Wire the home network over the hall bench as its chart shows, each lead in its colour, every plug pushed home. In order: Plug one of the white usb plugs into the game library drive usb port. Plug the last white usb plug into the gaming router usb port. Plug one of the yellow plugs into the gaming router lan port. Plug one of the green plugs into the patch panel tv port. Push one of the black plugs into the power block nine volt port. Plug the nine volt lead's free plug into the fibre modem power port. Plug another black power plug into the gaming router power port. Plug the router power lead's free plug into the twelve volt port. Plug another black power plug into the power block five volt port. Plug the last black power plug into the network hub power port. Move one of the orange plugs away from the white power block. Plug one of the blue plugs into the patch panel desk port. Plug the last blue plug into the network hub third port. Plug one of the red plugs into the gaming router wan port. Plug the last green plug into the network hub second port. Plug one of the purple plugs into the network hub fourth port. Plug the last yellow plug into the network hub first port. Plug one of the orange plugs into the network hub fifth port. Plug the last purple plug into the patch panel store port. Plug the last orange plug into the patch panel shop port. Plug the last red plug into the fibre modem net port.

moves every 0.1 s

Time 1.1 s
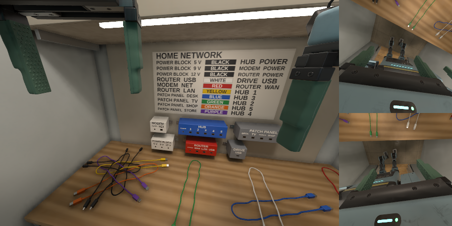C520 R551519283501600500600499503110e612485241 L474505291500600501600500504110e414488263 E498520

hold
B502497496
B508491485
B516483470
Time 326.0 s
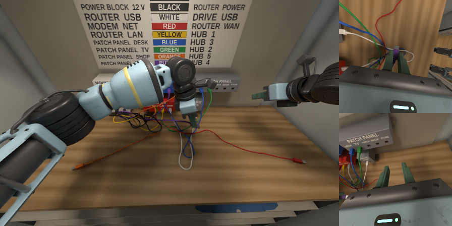C540 R589564355492564576599500510034e641528252 L524583336530595497491500400014e441546303 E500540

L508495500500498498500
L509495500500498497500
L509495500500498497500
L508496500500497498500
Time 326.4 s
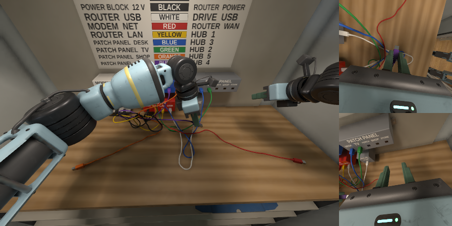C540 R589564355492564576599500510034e641528252 L526582337532595498494500400014e442546303 E500540

L508496500500497498500
L509496499500497497500
L509495499500497497500
L509495499500497497500
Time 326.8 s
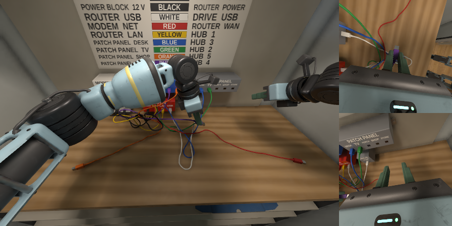C540 R589564355492564576599500510034e641528252 L528581337535594499499500400014e443546303 E500540

L509495500500497497500
L509496500500497497500
L510496499500497498500e504495500
L510496499500497498500
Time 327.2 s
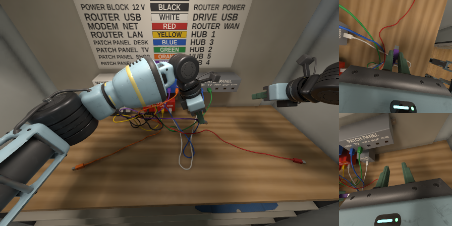C540 R589564355492564576599500510034e641528252 L530579338538593501503500400014e444545303 E500540

L510495499500497497500
L500500499500500500500
L498502498500502501500
hold
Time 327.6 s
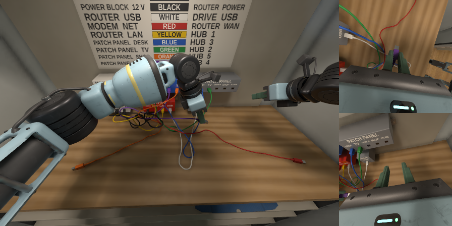C540 R589564355492564576599500510034e641528252 L531579338538592502505500400014e443545303 E500540

L502499499500501500500
hold
hold
hold
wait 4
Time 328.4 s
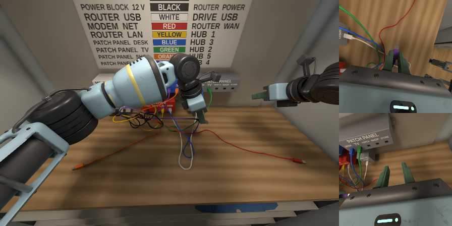C540 R589564355492564576599500510034e641528252 L531579338538593501504500400014e444545303 E500540

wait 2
L503499499
L505499499500500499500
L507498499
L508497499500499498500
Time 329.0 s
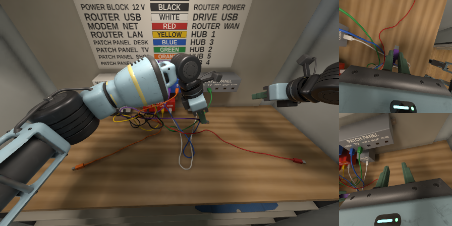C540 R589564355492564576599500510034e641528252 L532579338538592501504500400014e444545303 E500540

L509496499500498498500
L509497499
L509497499500499498500
L510497498500498498500
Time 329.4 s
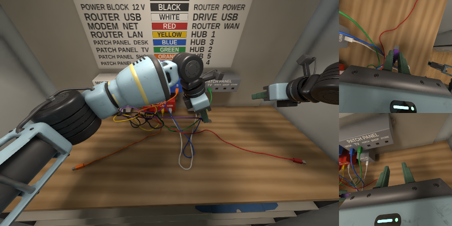C540 R589564355492564576599500510034e641528252 L534578339540592502506500400014e446545303 E500540

L510497498
L511496499501499498500
L511496499501499498500
L510497498500498498500
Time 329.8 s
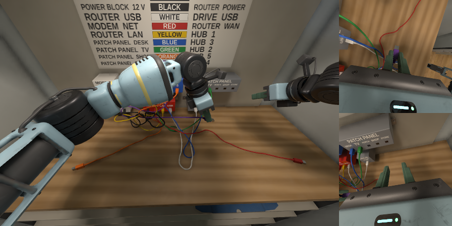C540 R589564355492564576599500510034e641528252 L536577339541591504509500400014e448544303 E500540

L510497498500498498500
L511497499500499498500
L511496499500499498500
L511496497500499498500
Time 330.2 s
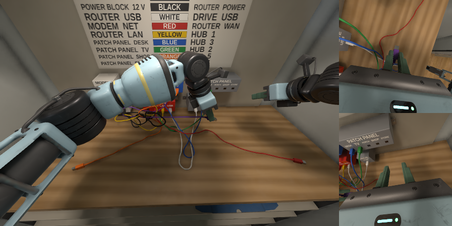C540 R589564355492564576599500510034e641528252 L539577339542590505511500401014e449544303 E500540

L511496498500498498500
L511496498500498497500
L511496498
L511497498500499498500
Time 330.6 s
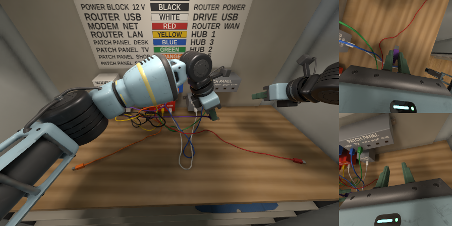C540 R589564355492564576599500510034e641528252 L541576339544590506514500401014e451544302 E500540

L512496498500499498500
L511496498500499498500
L501500500500500500500
L499501499500501500500
